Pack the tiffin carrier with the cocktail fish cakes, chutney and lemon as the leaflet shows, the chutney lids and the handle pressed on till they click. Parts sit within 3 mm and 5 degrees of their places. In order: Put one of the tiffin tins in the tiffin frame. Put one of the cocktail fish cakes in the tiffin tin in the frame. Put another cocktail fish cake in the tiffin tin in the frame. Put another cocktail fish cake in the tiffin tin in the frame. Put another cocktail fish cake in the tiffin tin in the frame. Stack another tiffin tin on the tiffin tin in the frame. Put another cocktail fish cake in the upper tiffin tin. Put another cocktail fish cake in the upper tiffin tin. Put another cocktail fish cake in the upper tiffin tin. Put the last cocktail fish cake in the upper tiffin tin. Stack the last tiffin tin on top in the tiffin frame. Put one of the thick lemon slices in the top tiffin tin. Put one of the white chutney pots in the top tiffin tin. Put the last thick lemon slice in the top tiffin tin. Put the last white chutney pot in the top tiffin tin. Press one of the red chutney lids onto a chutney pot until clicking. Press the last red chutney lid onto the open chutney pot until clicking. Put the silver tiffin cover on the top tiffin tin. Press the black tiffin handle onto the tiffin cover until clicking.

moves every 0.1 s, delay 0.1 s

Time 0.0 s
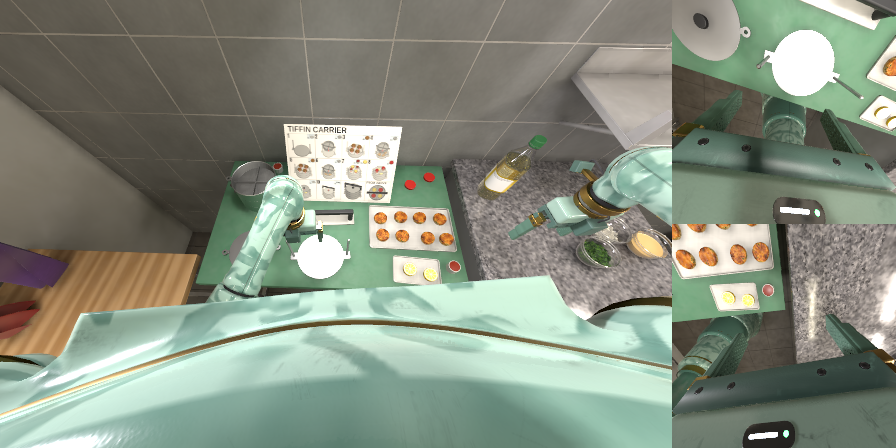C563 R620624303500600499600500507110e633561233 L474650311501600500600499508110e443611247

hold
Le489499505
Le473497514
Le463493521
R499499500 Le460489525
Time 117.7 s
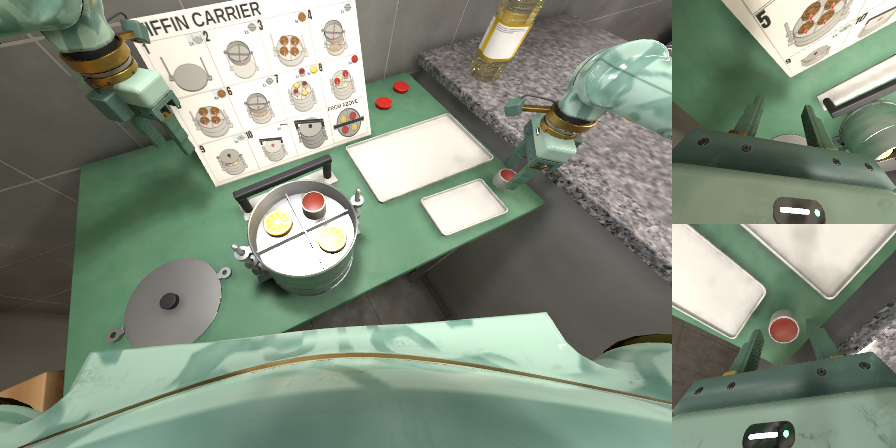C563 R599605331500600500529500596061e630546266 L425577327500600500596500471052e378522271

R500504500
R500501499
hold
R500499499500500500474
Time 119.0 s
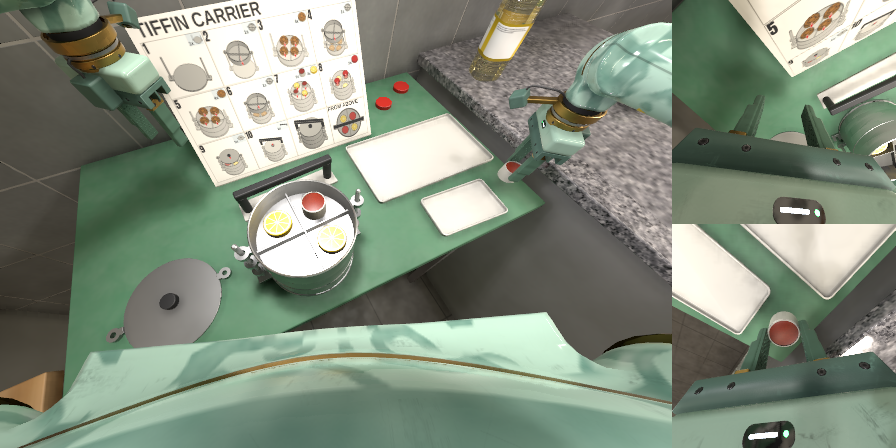C563 R598600331500600500528500596041e630545266 L424573328500600500596500471052e379520271

R459475485499488500500 L490479507
R456477485499488500500 L492486506
R455479484499488500500 L496493503500500500500
R454480484499488500500
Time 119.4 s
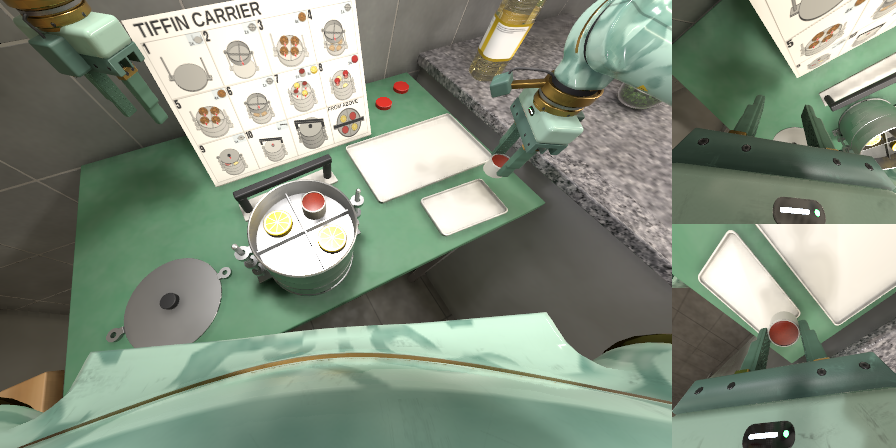C563 R579587325501600500509500600041e628542271 L420563331500600500596500471052e380516271

R454481484499488500500
R454482483499488501500
R453482483500488501500
R453482484500488500500
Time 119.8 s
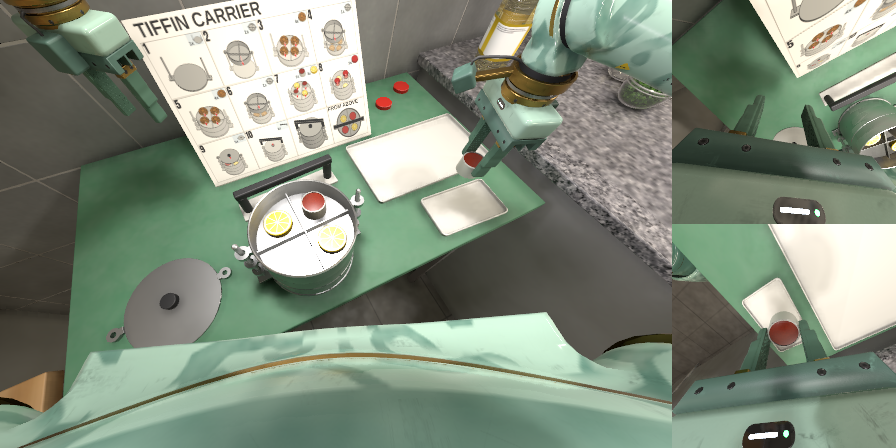C563 R559579317501600500491500600041e621539282 L420563331500600500596500471052e380516271

R453483484499488500500
R453483483499488501500
R453484483500488501500
R453484483500488501500 L500499500
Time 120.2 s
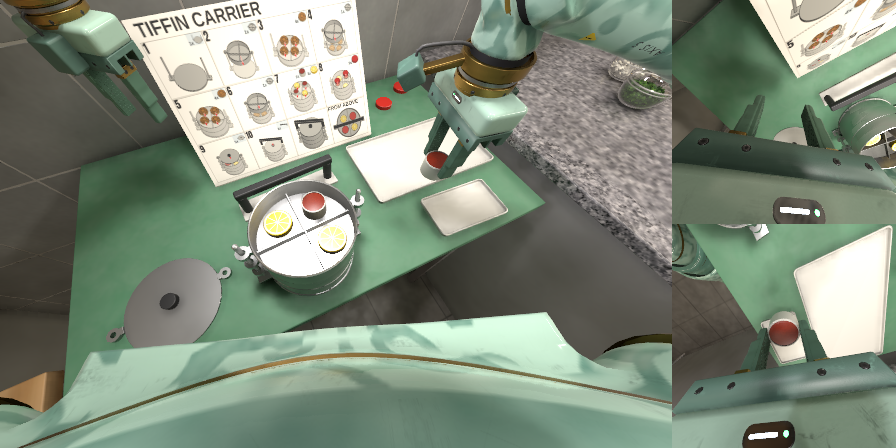C563 R538571310501600500473501596041e609533295 L420563331500600500596500471052e380516271

R453485483500488501500
R453486484500488501500e454489521
R452486484500488500500
R452487483499488500500
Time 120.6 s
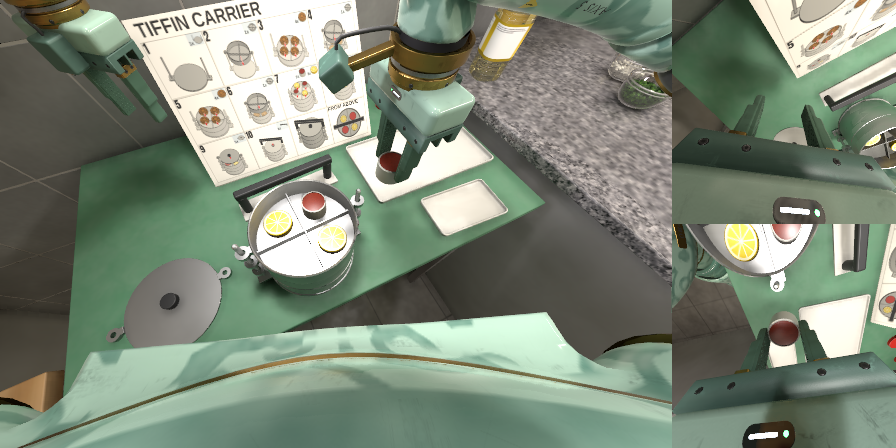C563 R517565303501600500456501590041e590526305 L420563331500600500596500471052e380516271

R452488483499491501500
R452489483500495501500e450489506
R452491483e450492503
R451493483
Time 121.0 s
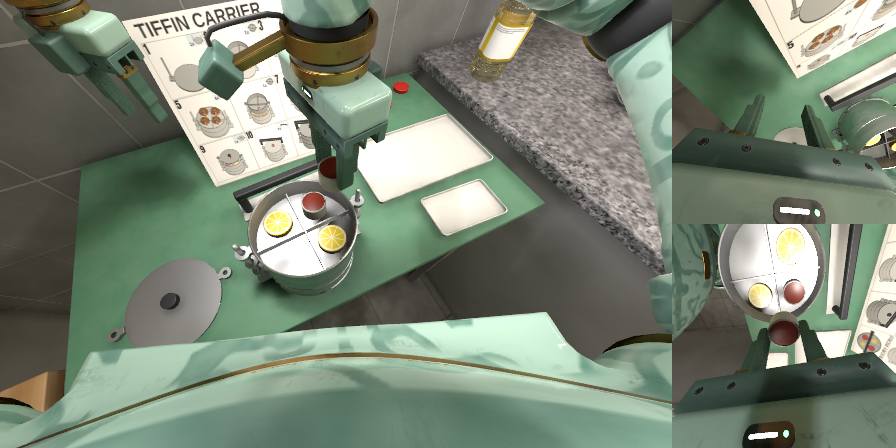C563 R496560296502600499446502584041e567520310 L420564332500600500596500471052e380516271

R451497483
R454502484500500502500
R466509488
R479514493
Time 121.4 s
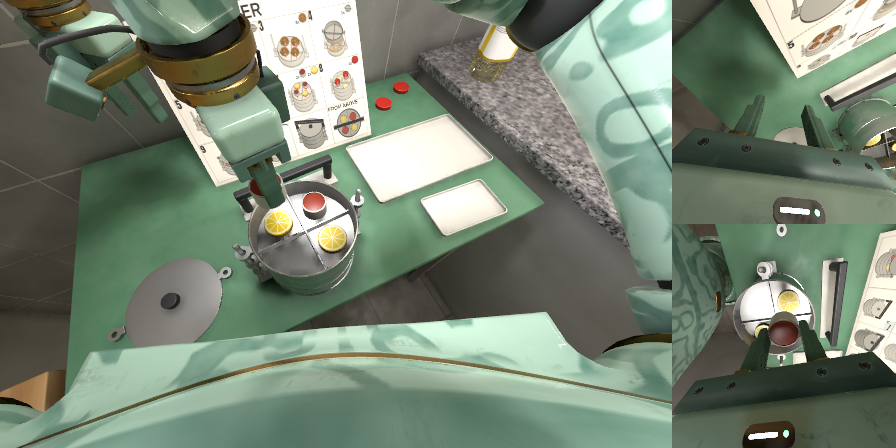C563 R476560289501600499445501584041e546517308 L420564332500600500596500471052e380516271

R491510497
Re497508501
R500500500
hold
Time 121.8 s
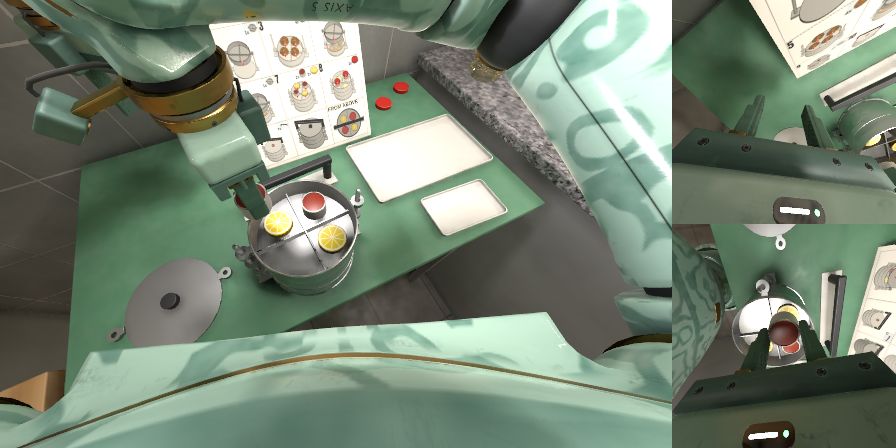C563 R472563288500600499445501584041e541521308 L420564332500600500596500471052e380516271

hold
hold
B500499503
B500493511
R500499499 B500485523
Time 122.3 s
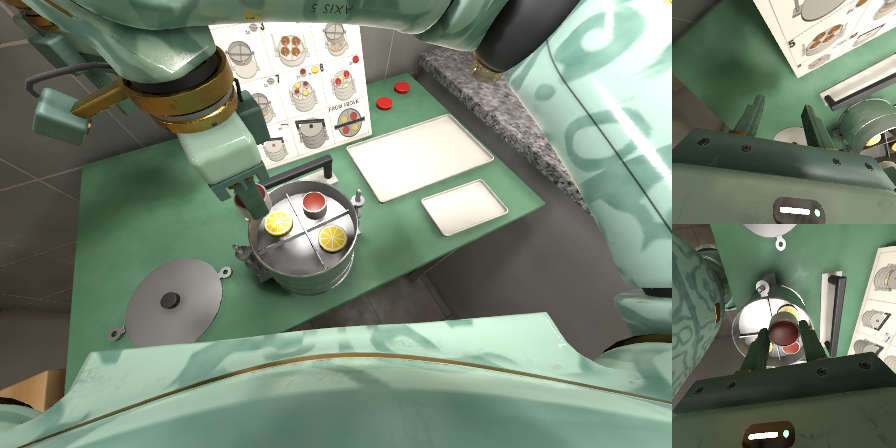C563 R472563288500600499446501584041e541521308 L420564331500600500596500471052e380516271

L502499499 B500478535
B501472545
B502466555
B502461563
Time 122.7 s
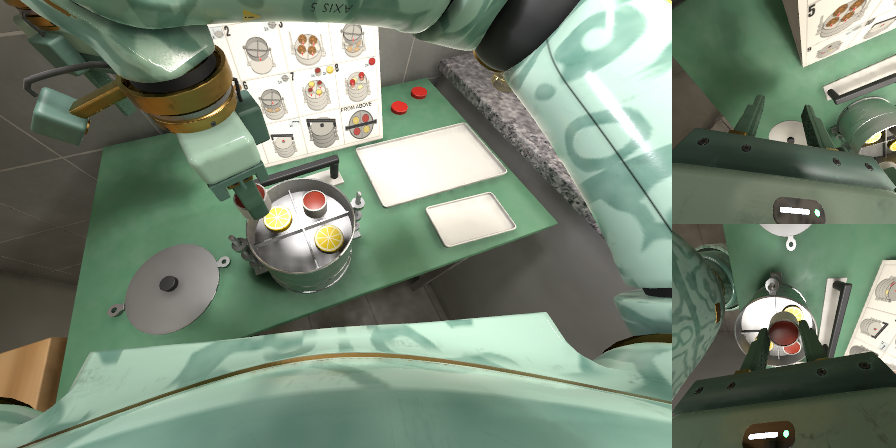C563 R472563288500600499446501584041e541521307 L420564331500600500596500471052e380516273

B502458569
B502455574
B502453576
B502454574
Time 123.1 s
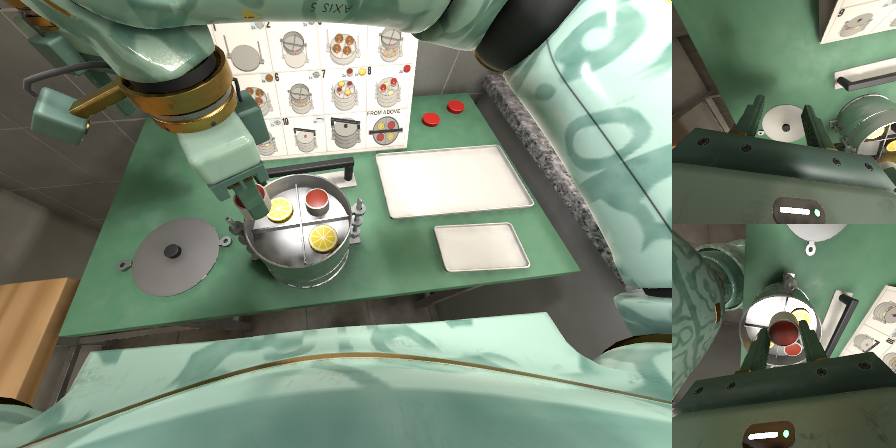C563 R472563288500600499446501584041e541521307 L420564331500600500596500471052e379516274

B503456572
B503458568
B501461562
B501467554
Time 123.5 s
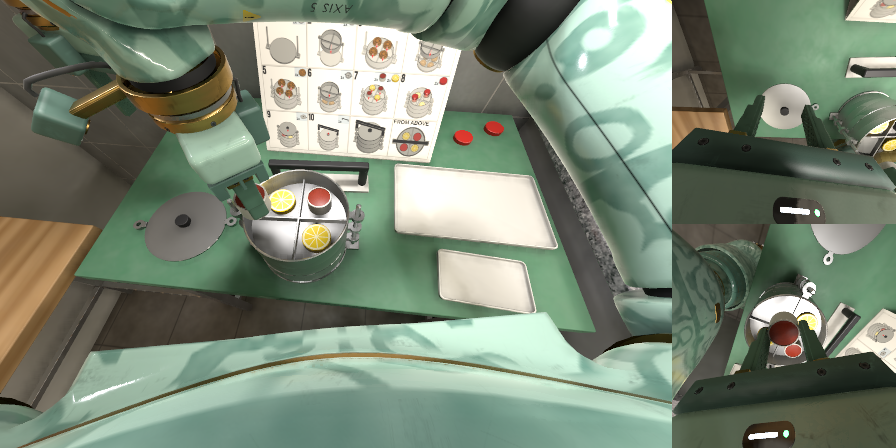C563 R472563288500600499446501584041e541521307 L420564331500600500596500471052e379516274

B501473544
B500479533
B500487521
B500494510
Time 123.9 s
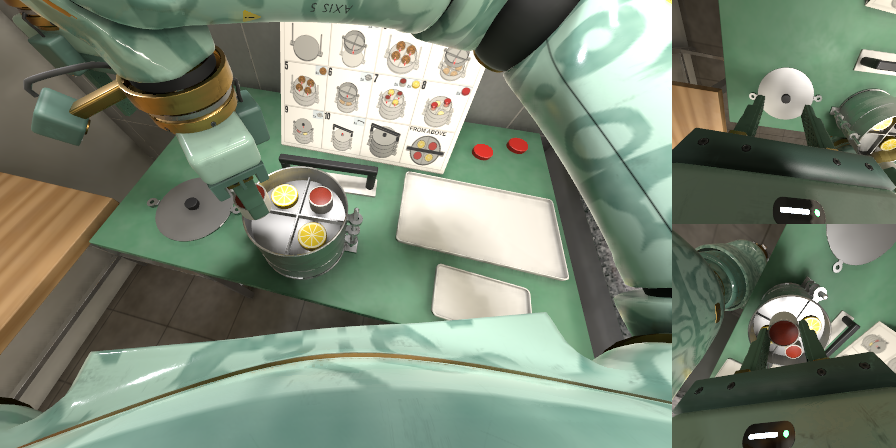C563 R472563288500600499446501584041e540521307 L420564331500600500596500471052e379516272

hold
hold
hold
hold
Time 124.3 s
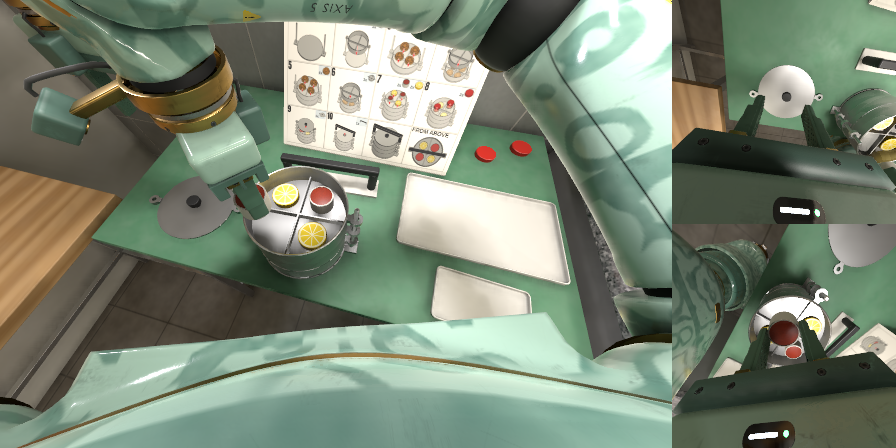C563 R472563288500600499446501584041e540521308 L420564331500600500596500471052e380516271

R502507501
R503513502
R502509501
R501502500
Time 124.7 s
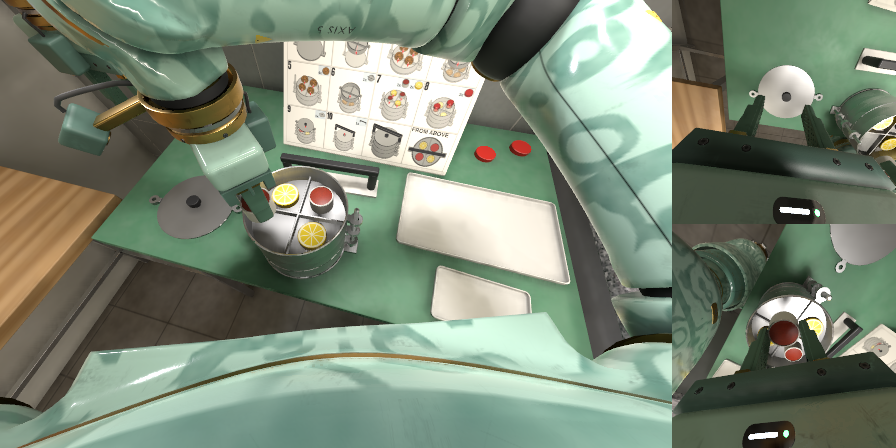C563 R473567288500600499446501584041e541523308 L420564331500600500596500471052e380516271

hold
hold
R500512500
R500525500
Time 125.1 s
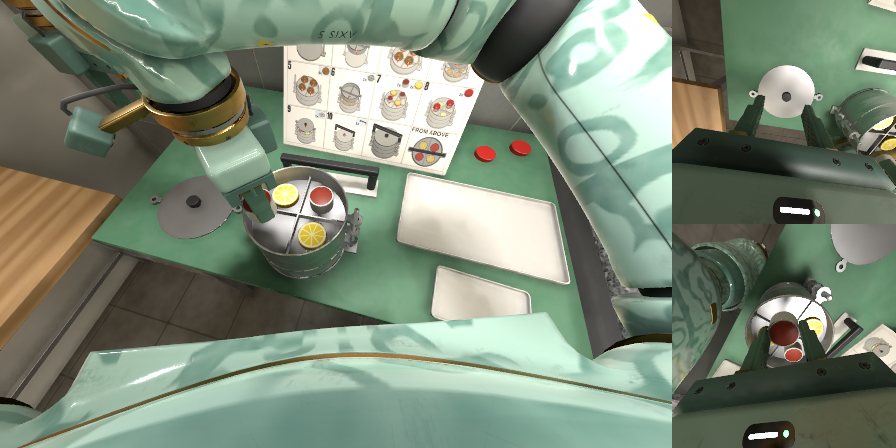C563 R473568289500600499446501584041e541524309 L420564331500600500596500471052e380516271

R501528500
R501526499e502524502
R500519499e500520501
R500512499
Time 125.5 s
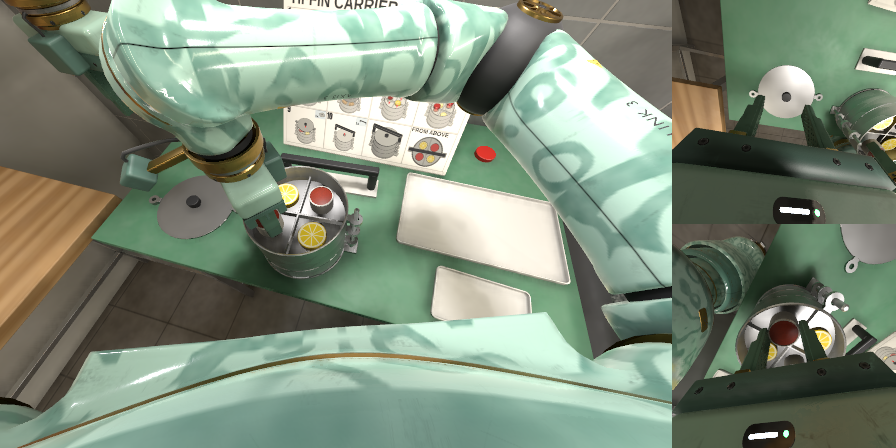C563 R473580289500600499446501584041e542533310 L420563331500600500596500471052e380516271

R500507499
R500505499500500500511
hold
hold
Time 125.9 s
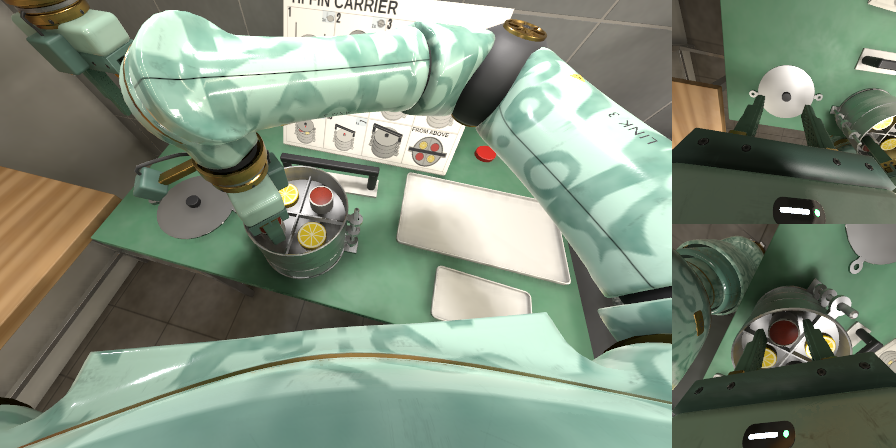C563 R473583288500600499446501584052e541537310 L420563331500600500596500471052e380516271

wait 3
R500486500
R502472500
R507467500
R516469502
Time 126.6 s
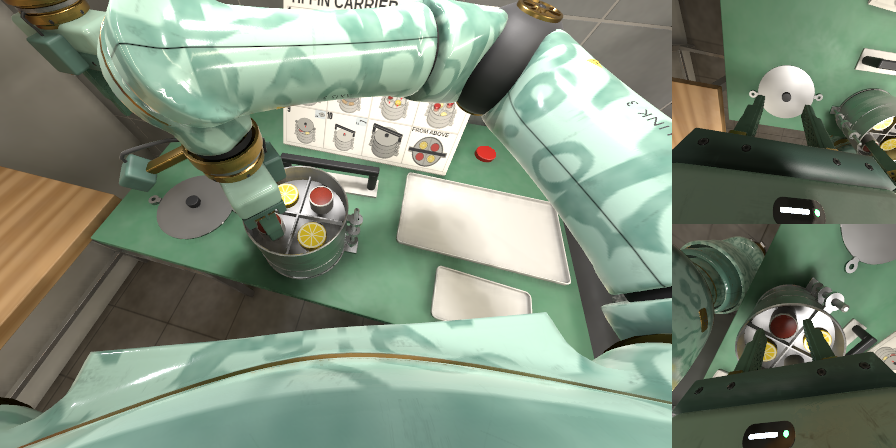C563 R473579288500600499446501584052e542532309 L420563331500600500596500471052e380516271

R530477507e529484503
R543486511500500500512e542493504
R550492513e550500503
R550496514
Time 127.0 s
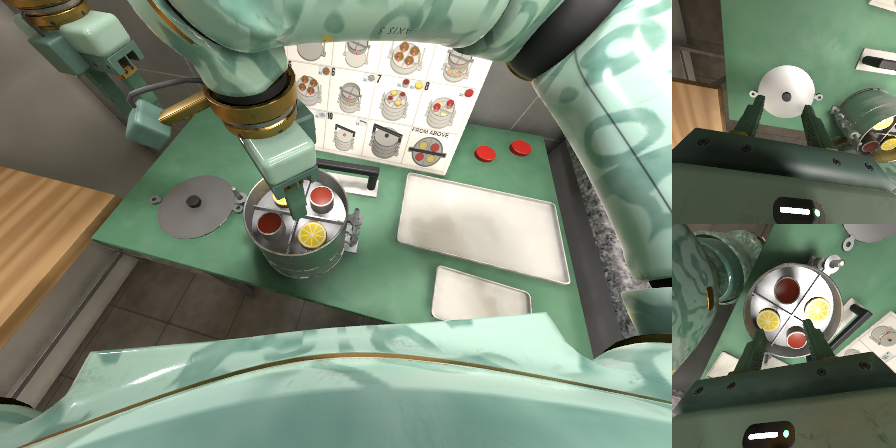C563 R485567292500600500446500584063e554524311 L420564331500600500596500471052e380516271

R549498515
R549498515
R549500517e549507489
R549502519e547511486
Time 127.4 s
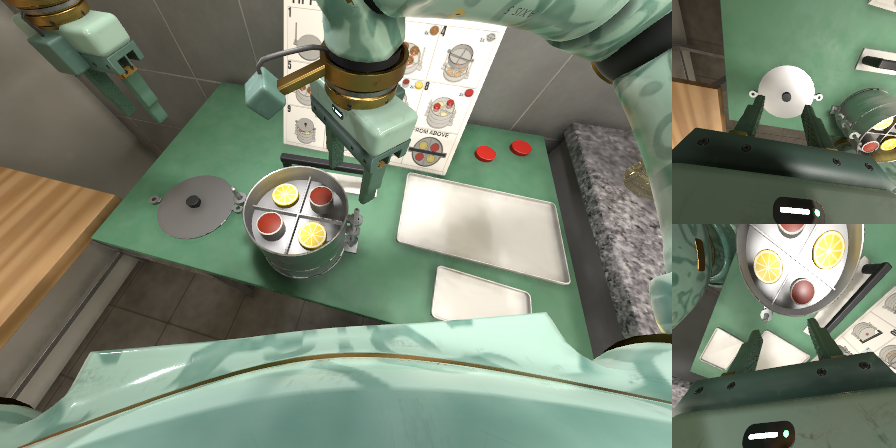C563 R507565298499600500446500584064e578525309 L420564331500600500596500471052e380516271

R549503520e546509482
R548503520e543510480
R547504521e538512479
R546506523e534512478
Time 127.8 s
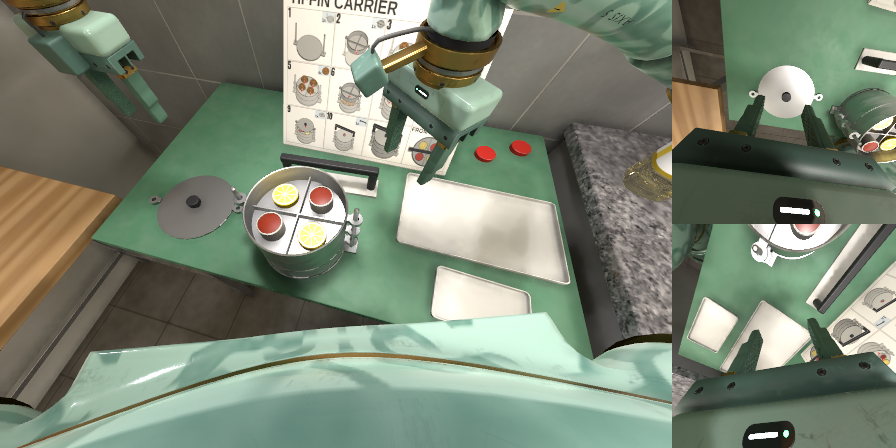C563 R528566307499600499445500584064e598530302 L420564331500600500596500471052e380516271

R546507524e532507476
R546508525e527505477
R545509526
R544510527
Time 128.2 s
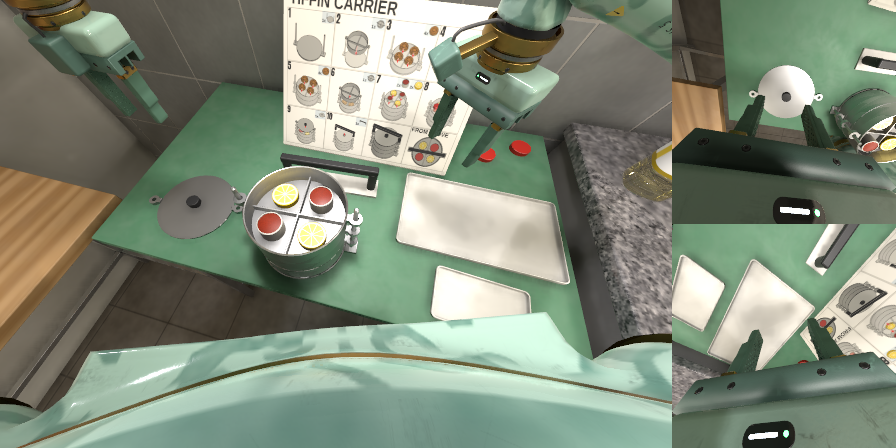C563 R548569318499600499445500584064e613534291 L420564331500600500596500471052e380516271

R543512528
R542514528
R540516529
R539518529
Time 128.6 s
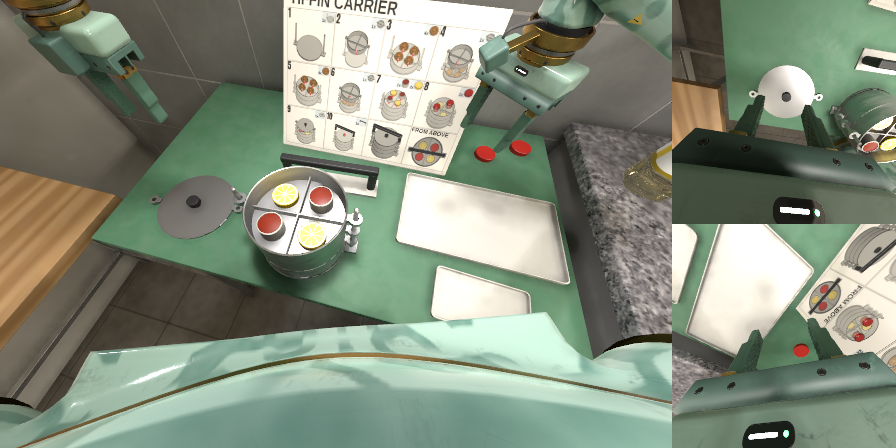C563 R567574330499600499445500584064e619540284 L420564331500600500596500471052e380516271

R538521529
R537524529
R534528528
R530533526
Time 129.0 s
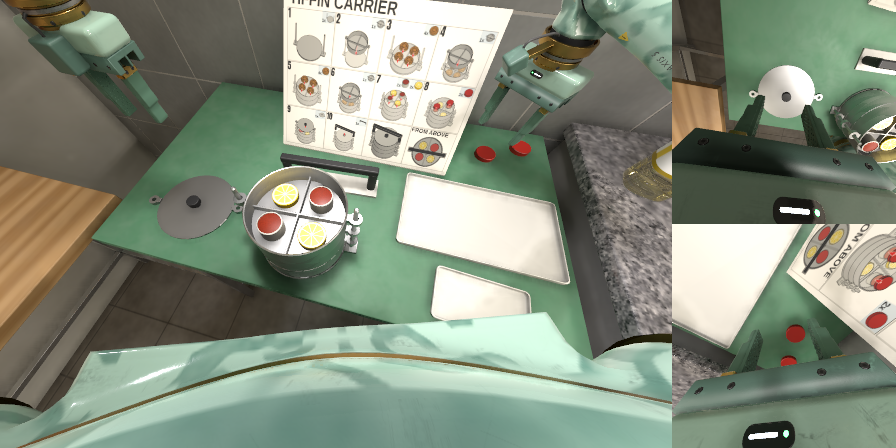C563 R584583343499600499445501584064e620546283 L420564331500600500596500471052e380516271

R525538522
R519541517e490525503
R512537510
R506529504
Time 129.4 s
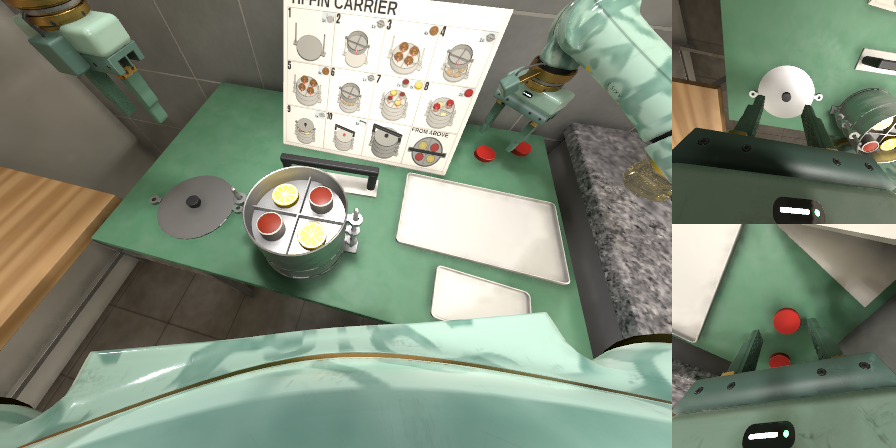C563 R594599353499600499445501584064e616555285 L420564331500600500596500471052e380516271

R502516501
hold
R500501500
hold
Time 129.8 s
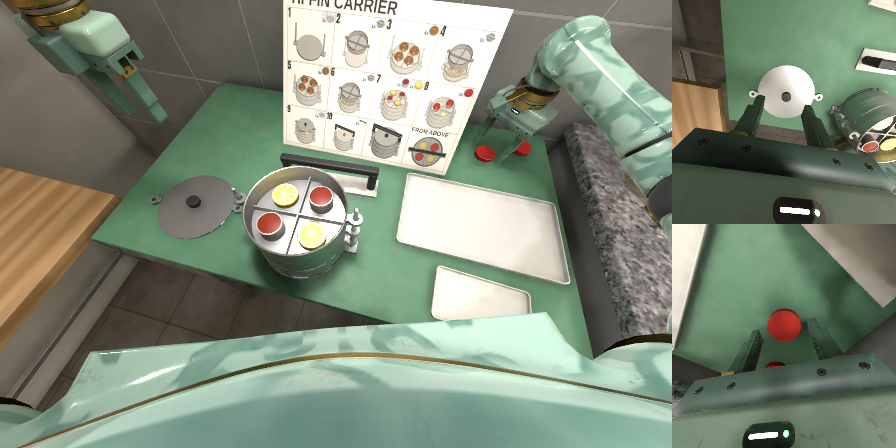C563 R596606354500600499446501584064e614559285 L420564331500600500596500471052e380516271

R500501499
R499504499
R499507500
R499508500
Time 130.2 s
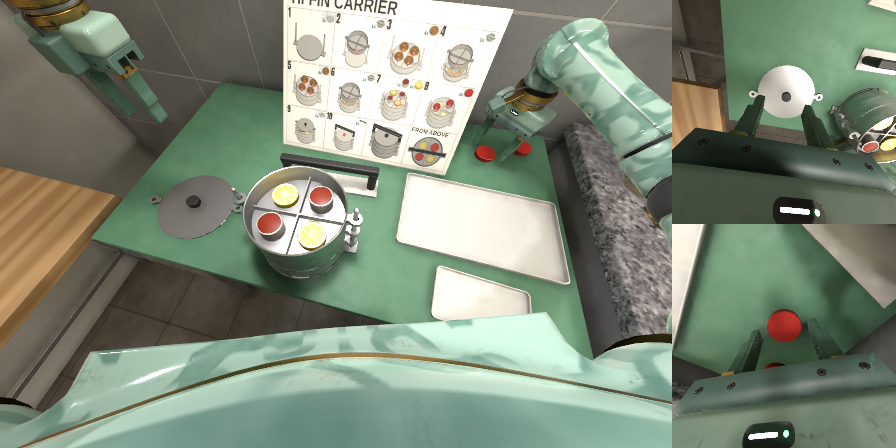C563 R596608354500600499446500584064e614559284 L420564331500600500596500471052e380516271

R500507500
R500504499
hold
hold
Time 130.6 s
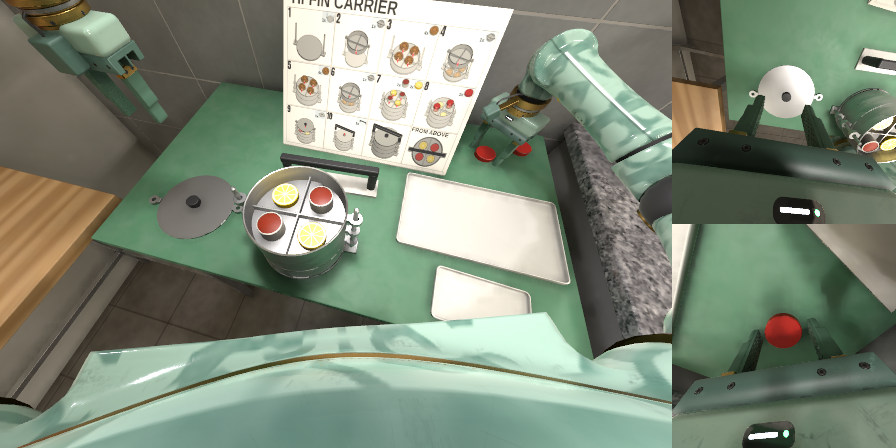C563 R596611354500600499446501584064e614561284 L420564331500600500596500471052e380516271

R500500500500500500470
hold
hold
hold
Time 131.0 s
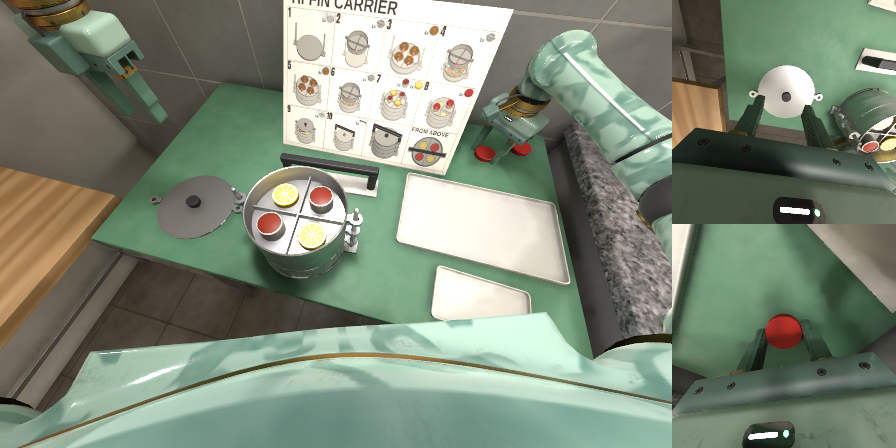C563 R596611354500600499446501584048e614561284 L420564331500600500596500471052e380516271

R500499499
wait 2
R500484499
R499469498
R492460491
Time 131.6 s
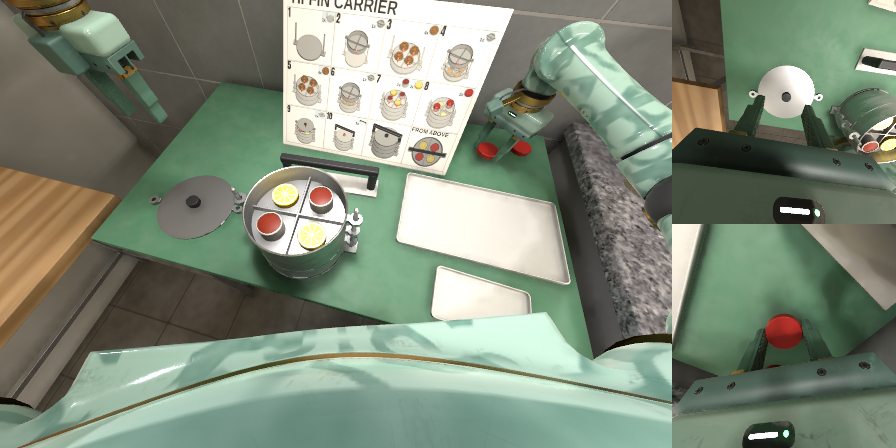C563 R596606354500600500446500584048e614560284 L420564331500600500596500471052e380516271

R484458483
R476462477
R471468472499500500500
R467474470
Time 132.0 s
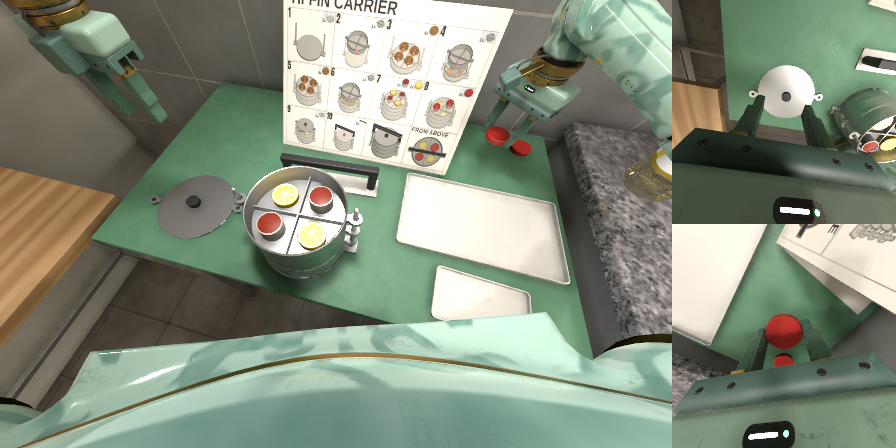C563 R589591348500600500446500584048e618551283 L420564331500600500596500471052e380516271

R464477469
R462480469
R460482470
R458484471
